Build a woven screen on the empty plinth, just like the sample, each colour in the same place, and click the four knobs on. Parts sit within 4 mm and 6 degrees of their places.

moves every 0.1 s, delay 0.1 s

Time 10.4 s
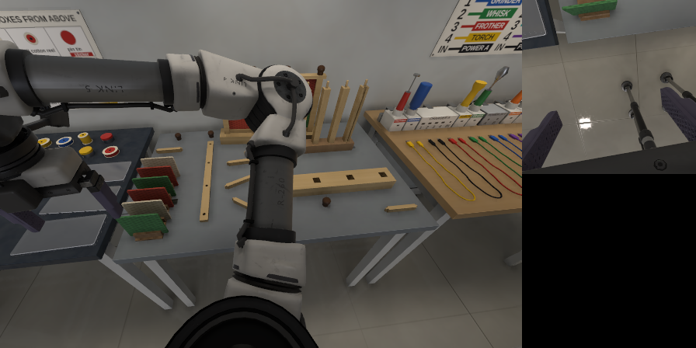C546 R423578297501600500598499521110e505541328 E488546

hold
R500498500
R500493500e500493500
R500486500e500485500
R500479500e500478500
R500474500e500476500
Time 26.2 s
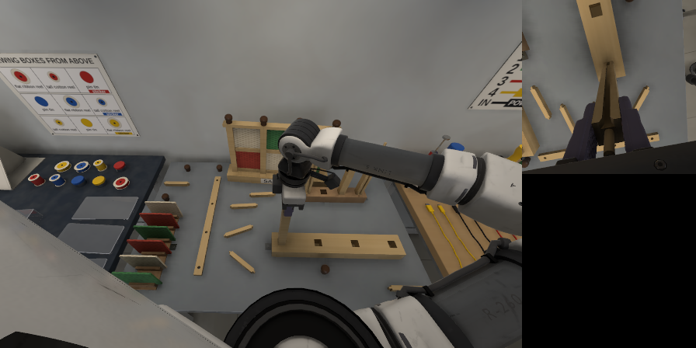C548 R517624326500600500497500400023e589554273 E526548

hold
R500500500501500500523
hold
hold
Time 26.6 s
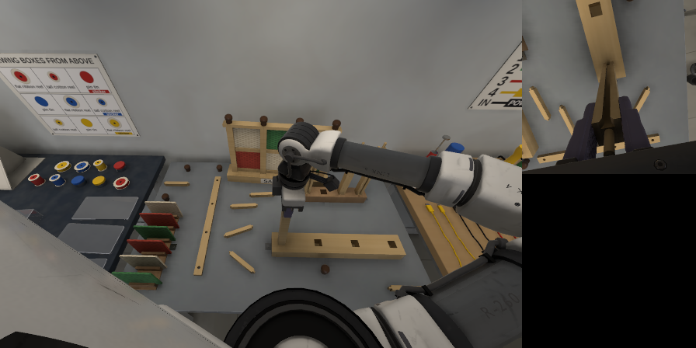C548 R517624326500600500497500400024e589554273 E526548

hold
hold
hold
R500498500
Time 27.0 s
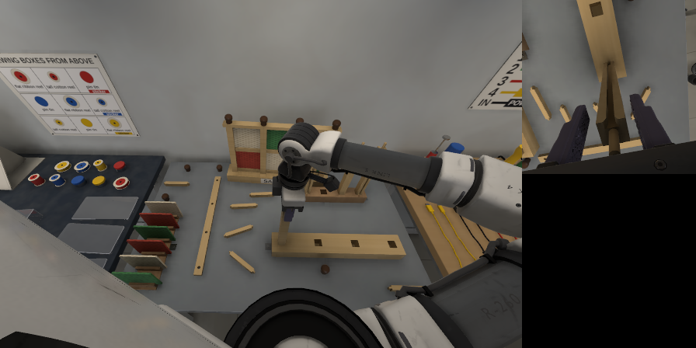C548 R517624327500600501497501400046e589554273 E526548

R500490500
R500479500
R501465500
R501456500
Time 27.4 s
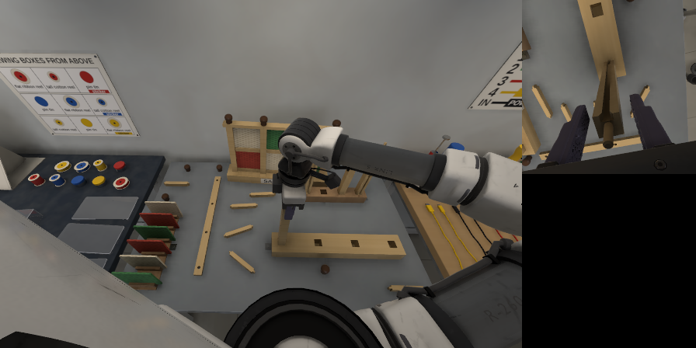C548 R516619326500600501497501400046e589551271 E526548

R505455504499503500500
R510460508499507500500
R518472515500512500500
R523482520500516500500e500497496
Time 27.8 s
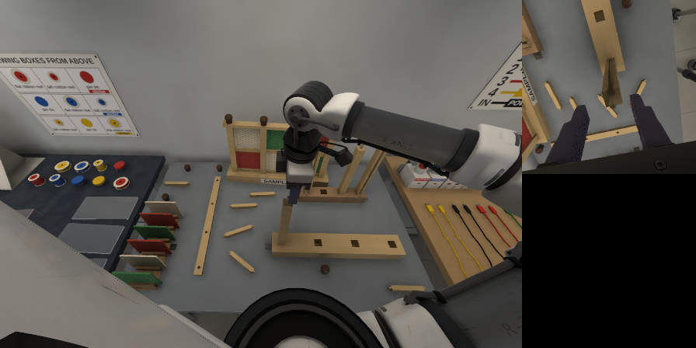C548 R519602329500600500491500400046e587544268 E526548

R526489523500519501500e503510502
R527490524500519500500e504513504
R528491524500519500500
R528491523500519500500
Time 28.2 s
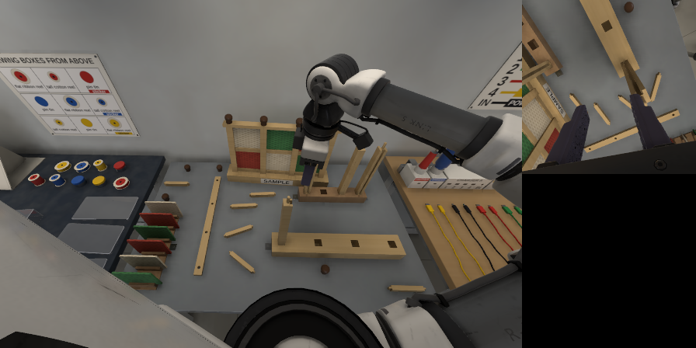C548 R529597338500600501467500406046e588547268 E526548

R527492523500519500500
R527494523500519500500
R527496524500519499500
R528498524500520500500
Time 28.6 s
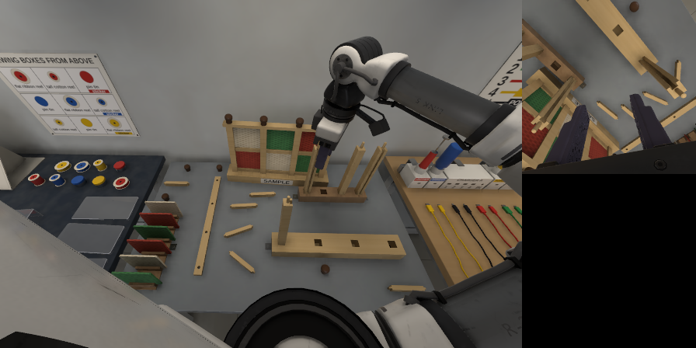C548 R540593347499600500443500418046e587545270 E526548

R527499524500520500500
R527501524500519500500
R527503523500519499500
R527505523500519499500
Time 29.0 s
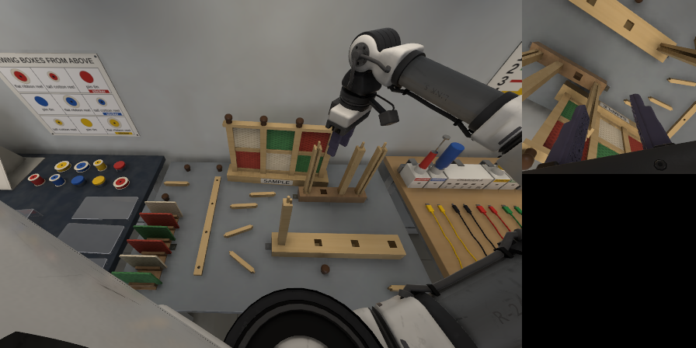C548 R551593357499600500423499436046e586545274 E526548

R527506524500519500500
R527508524500519500500
R527510524500519500500
R527512523500519499500
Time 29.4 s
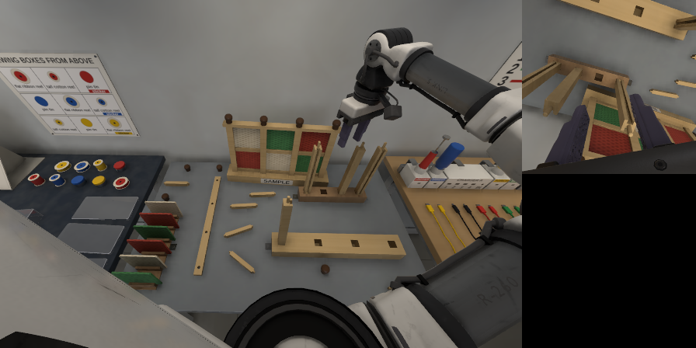C548 R562596366500600499409499459046e584546279 E526548

R527512523501519499500
R527512523501519500500
R526512523500519500500
R524511521500517500500
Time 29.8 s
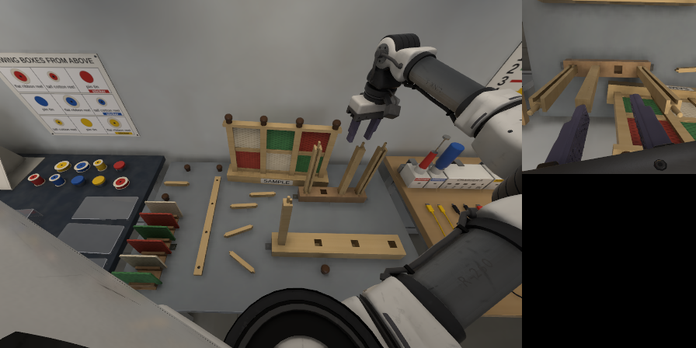C548 R573600375499600500401499484046e582550286 E526548

R518509517500513499500
R513506511501509499500
R506503506501505500500
hold
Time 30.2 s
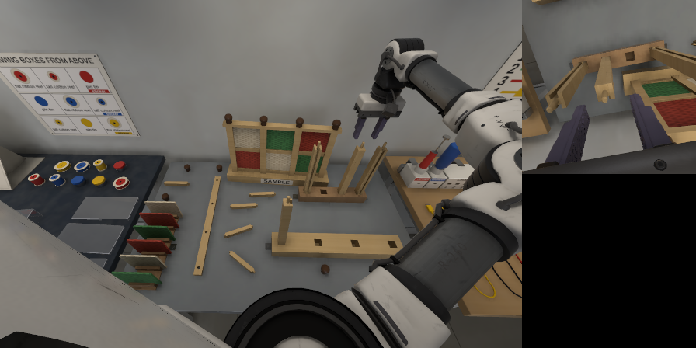C548 R580604381500600500400500502046e580552291 E526548

R500500500500500500500
hold
hold
R500507498
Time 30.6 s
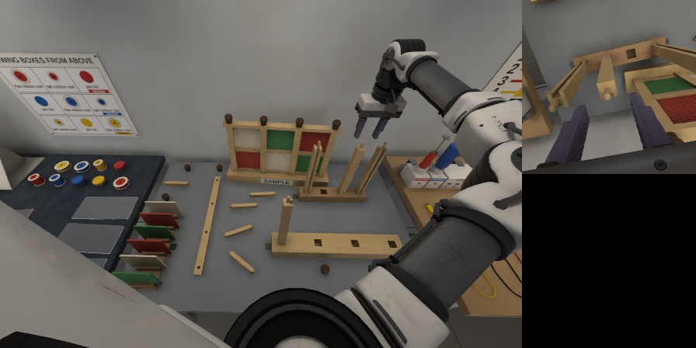C548 R580604382500600500400500502046e580552291 E526548

R500516497500500499500
R501526497
R500531498
R500533499
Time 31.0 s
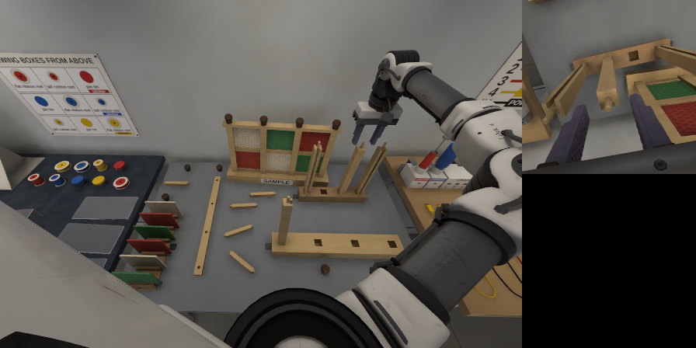C548 R580612381501600500400501502046e582555290 E526548

R500531499
R500524500
R500517500
R500509500
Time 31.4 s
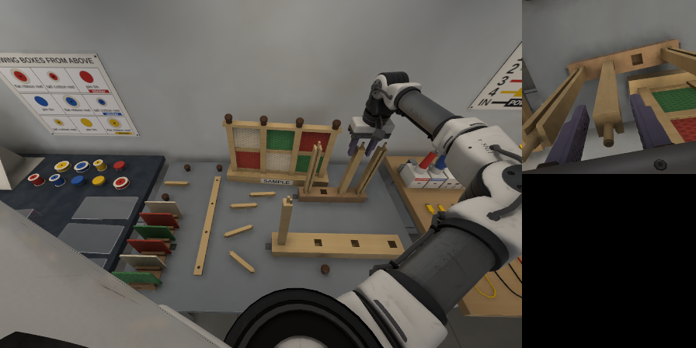C548 R580623380501600500400501502046e583560290 E526548

hold
R500500500
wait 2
R500500500500500500460
R500500500500500500460
R500500500500500500460
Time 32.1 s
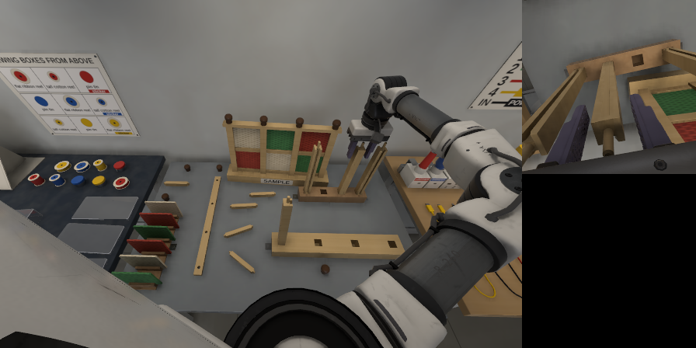C548 R580624380501600500400501502045e583561290 E526548

hold
R500500500500500500469
hold
R500495500
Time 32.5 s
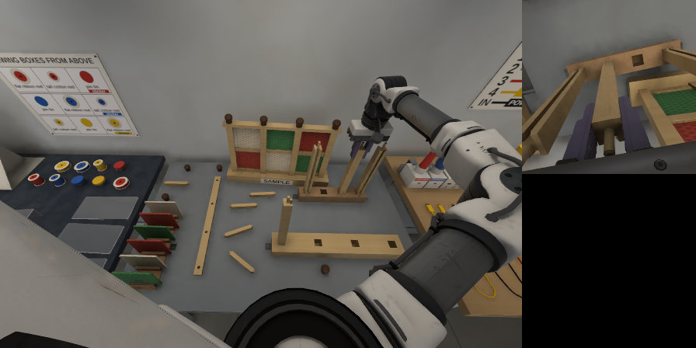C548 R580624380501600500400501502023e583561290 E526548

R500486500
R500476500
R500470500
R501472498500499500500
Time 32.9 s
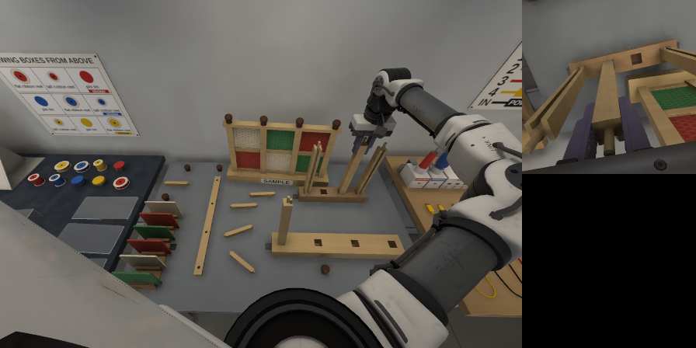C548 R580616380501600500400501502023e582557289 E526548

R503481495500496500500
R507489488500491500500
R510491483500486500500
R512490478500483500500
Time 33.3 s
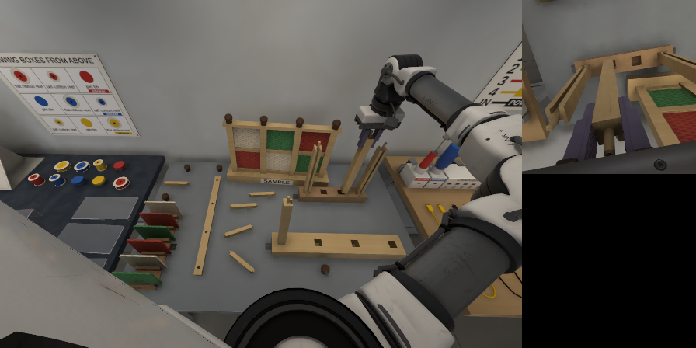C548 R583610376501600500400501491023e584554285 E526548

R512490476499481500500
R513491475499481500500
R513492476500481500500
R513493476500481500500
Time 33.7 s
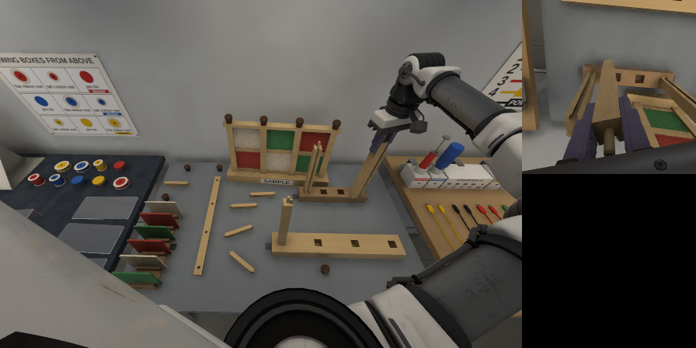C548 R588606367501600500406501466023e588552276 E526548

R513494476500480500500
R513495475500480500500
R514496475500481501500
R513497476500481501500
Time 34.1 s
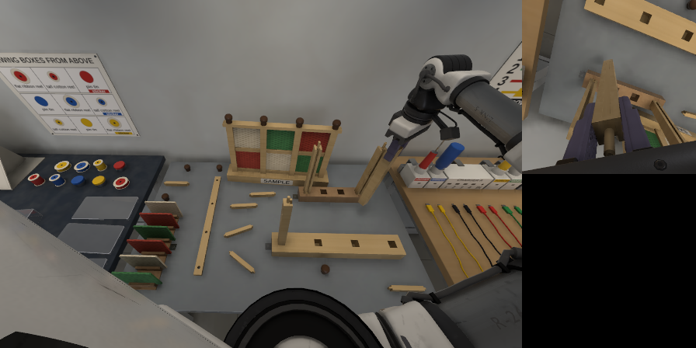C548 R593604357501600501419501441023e591552266 E526548

R513498476499481500500
R513499476499481499500
R513499475500481500500
R513501475500481500500
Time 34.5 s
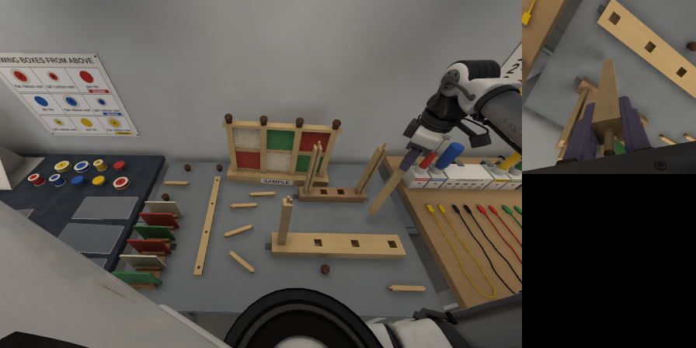C548 R598604347501600500437500422023e593553257 E526548

R513502475500481500500
R513503476500481500500
R513503476500480500500
R513504476499480500500
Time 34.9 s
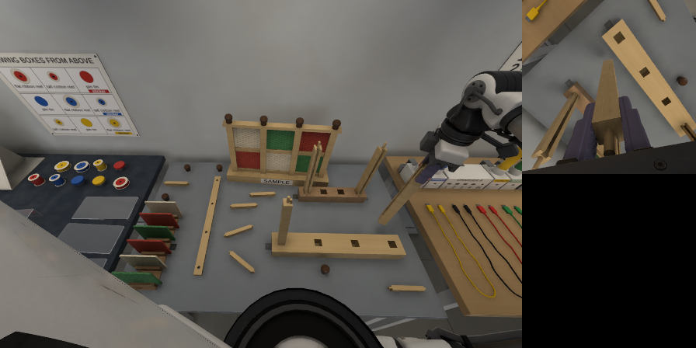C548 R603605337500600500461501408023e594556247 E526548

R513505476499481500500
R513506476500482500500
R512507477500482500500
R510506480500485500500
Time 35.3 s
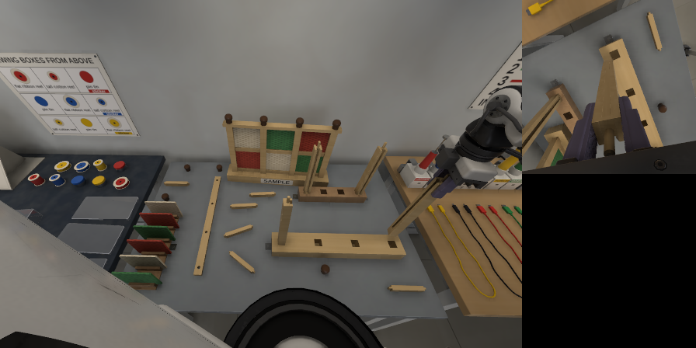C548 R608607328500600500486500401023e594558238 E526548

R508505486500489500500
R505503492500493500500
hold
R500500499
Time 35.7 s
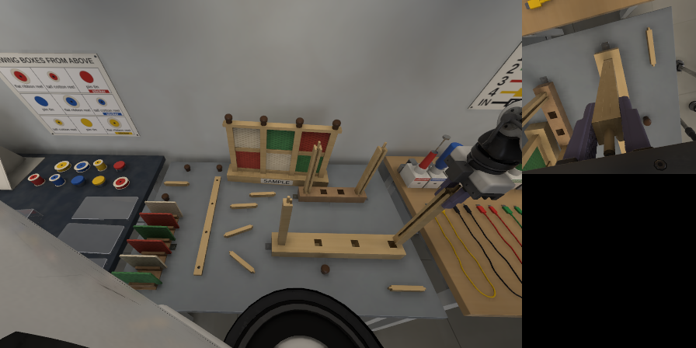C548 R610609324500600500497500400023e594560235 E526548

hold
hold
R499506501
R498513502
R498516502
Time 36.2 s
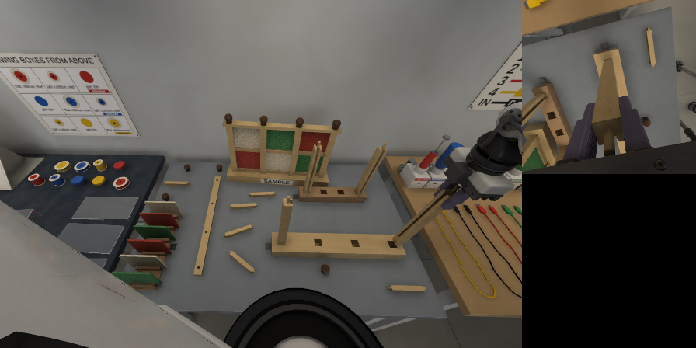C548 R610611324500600500497500400023e595561235 E526548

R499513501
R499510500
R500510500
R500514500
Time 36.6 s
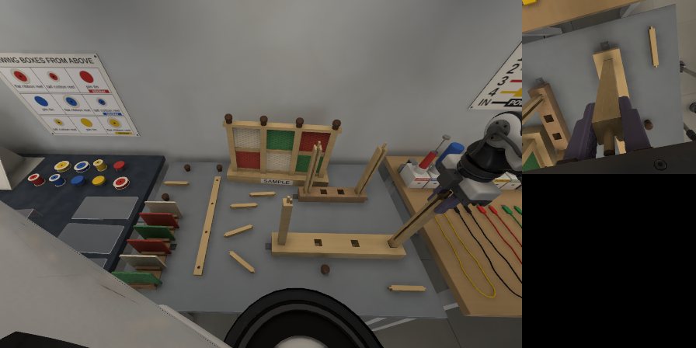C548 R610616324500600500497500400023e595563235 E526548

R500518500
R500519500
R500516500
R500509500
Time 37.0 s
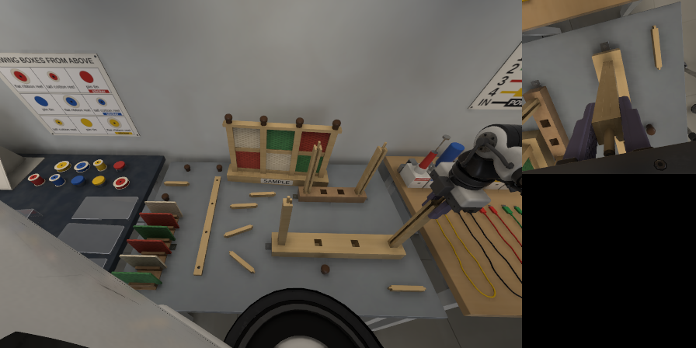C548 R610623324500600500497500400023e595567235 E526548

hold
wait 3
R501501500
hold
hold
